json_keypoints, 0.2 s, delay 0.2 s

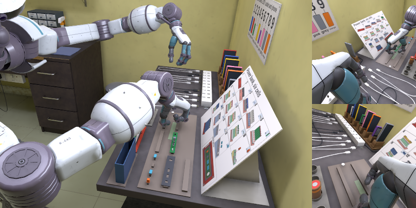R 799 90 25, -10 7 -99, 79 61 -4, 14, tips 24 34 133, 26 83 135, 8 54 93. L 757 444 170, -17 -25 -95, -84 54 1, 30, tips 21 -33 153, 30 -84 155, 6 -83 154. Base. Camera 855 -712 578, -14 86 -50, 98 18 4
{"right": {"points": [811.0, 82.2, 144.0, 785.5, 79.8, 25.5, 812.7, 100.6, 24.2], "thumb": [24.3, 33.9, 133.2], "index": [26.1, 82.7, 135.1], "middle": [8.3, 54.3, 92.7]}, "left": {"points": [777.6, 474.9, 284.2, 736.1, 457.9, 170.2, 778.5, 430.9, 169.8], "thumb": [21.0, -32.7, 153.2], "index": [30.3, -83.6, 154.8], "middle": [6.1, -83.2, 154.3]}, "base": [0.0, 0.0, 0.000]}

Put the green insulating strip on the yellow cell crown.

{"right": {"points": [798.1, 58.8, 146.1, 779.1, 71.1, 27.0, 812.9, 75.5, 26.9], "thumb": [24.3, 33.6, 133.2], "index": [26.1, 82.8, 135.0], "middle": [8.2, 54.2, 93.1]}, "left": {"points": [777.6, 474.8, 284.0, 736.0, 458.0, 169.9, 778.5, 430.9, 169.6], "thumb": [21.2, -32.6, 153.2], "index": [30.2, -83.7, 154.8], "middle": [6.1, -82.4, 154.2]}, "base": [0.0, 0.1, 0.000]}
